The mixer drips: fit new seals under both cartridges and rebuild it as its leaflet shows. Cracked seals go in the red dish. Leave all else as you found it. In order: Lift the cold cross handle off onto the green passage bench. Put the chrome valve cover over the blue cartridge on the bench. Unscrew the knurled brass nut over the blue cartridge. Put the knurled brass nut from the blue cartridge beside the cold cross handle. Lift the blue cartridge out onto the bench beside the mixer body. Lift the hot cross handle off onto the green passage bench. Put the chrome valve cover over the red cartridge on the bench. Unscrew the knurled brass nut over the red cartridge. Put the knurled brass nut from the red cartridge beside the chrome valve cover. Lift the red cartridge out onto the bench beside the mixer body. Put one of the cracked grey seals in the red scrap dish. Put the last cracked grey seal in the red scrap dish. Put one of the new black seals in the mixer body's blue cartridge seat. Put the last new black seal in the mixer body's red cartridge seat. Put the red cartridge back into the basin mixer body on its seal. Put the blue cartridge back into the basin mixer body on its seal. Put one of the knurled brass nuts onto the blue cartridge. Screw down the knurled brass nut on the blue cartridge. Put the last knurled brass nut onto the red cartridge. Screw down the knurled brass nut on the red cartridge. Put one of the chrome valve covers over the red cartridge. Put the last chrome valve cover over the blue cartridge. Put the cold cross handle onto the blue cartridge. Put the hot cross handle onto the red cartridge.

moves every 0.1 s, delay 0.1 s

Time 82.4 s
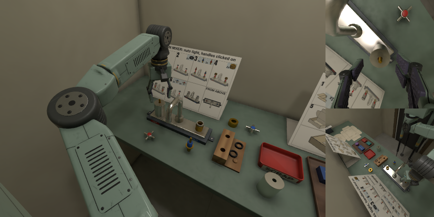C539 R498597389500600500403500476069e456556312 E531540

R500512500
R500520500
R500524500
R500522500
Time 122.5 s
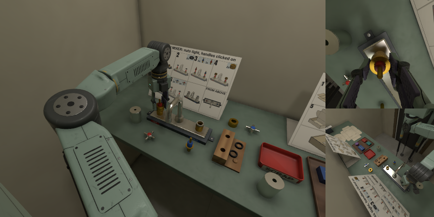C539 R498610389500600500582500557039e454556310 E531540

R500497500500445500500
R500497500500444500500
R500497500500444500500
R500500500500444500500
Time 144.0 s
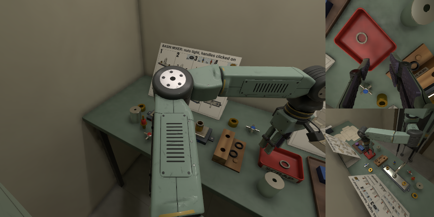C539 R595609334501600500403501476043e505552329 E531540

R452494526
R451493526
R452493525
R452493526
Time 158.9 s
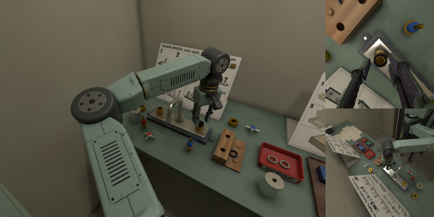C539 R541607363500600500403500474040e464559318 E531540

R526501476500475500500
R533509469500468500500
R537512465499464500500
R537513464499463500500
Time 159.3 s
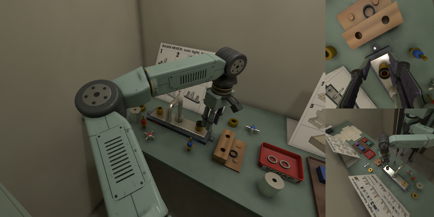C539 R551606354500600501418500443040e468555319 E531540

R536513466500465500500
R531511471500470500500
R525508477500476499500e517499507
R517505484500483499500e511507507
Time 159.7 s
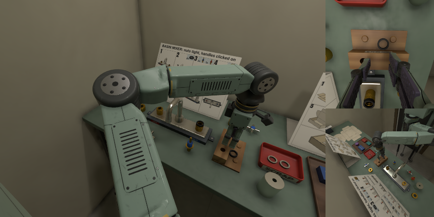C539 R565611340499600500454500411040e477550322 E531540

R512504489500489499500e508510507
R506502495499495500500e504507504
hold
hold
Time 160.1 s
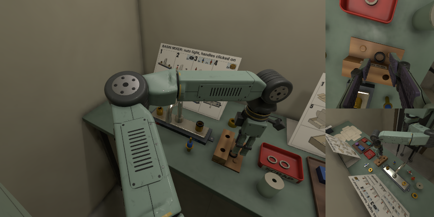C539 R571613335500600500470500404040e481553324 E531540

hold
R499505501
R499511501
R498517501
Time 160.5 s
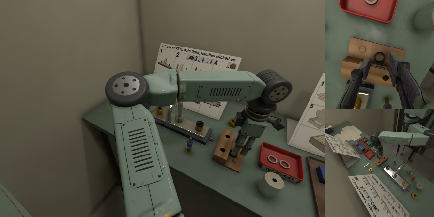C539 R571614335499600500470499404040e481553325 E531540

R498520500
R498518500500501500500
R499513501
hold
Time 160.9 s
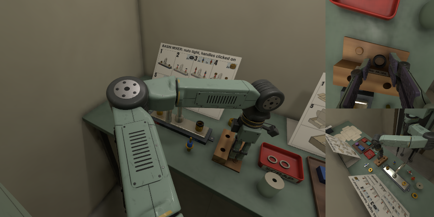C539 R570621335499600500470499405040e480556325 E531540

R500503500
hold
R500500500500500499480
hold
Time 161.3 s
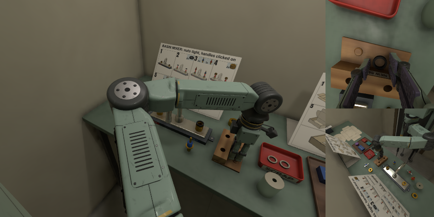C539 R570623336500600500470500405040e480557326 E531540

hold
hold
hold
hold
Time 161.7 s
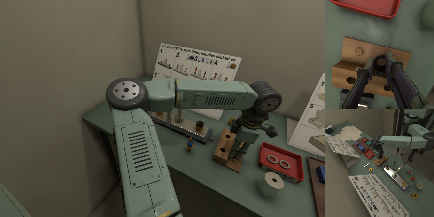C539 R570622336501600500470500405021e480557326 E531540

hold
hold
R500498500
R499494499
R498494496
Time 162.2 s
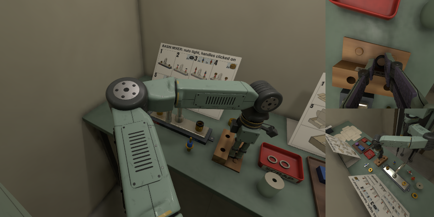C539 R570621336500600500470500405020e480557325 E531540

R497498492500500500528
R495500487
R494500484
R494500485
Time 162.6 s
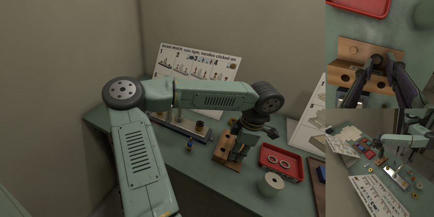C539 R568620332500600500470500405032e478556324 E531540

R495500489
R497501494
hold
hold
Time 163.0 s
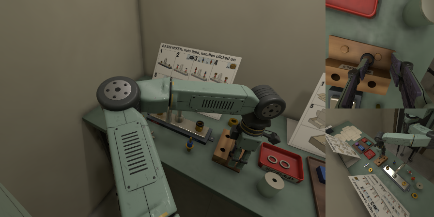C539 R567620328500600500470500405048e476556323 E531540

hold
R500501499
R500503498
R500505499
R501506500
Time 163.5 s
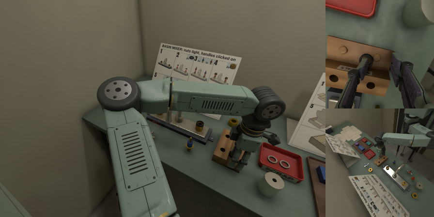C539 R567621327500600500469500405048e476556324 E531540

R502504500
R505502500
R509500501
R512501501
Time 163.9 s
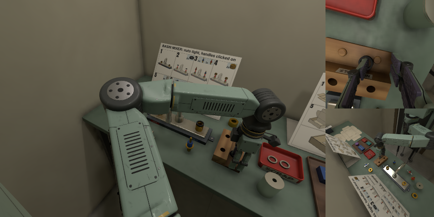C539 R568623327500600500470500405048e477556324 E531540

R513500500
R512500500
R508500501
R504499500501500500500
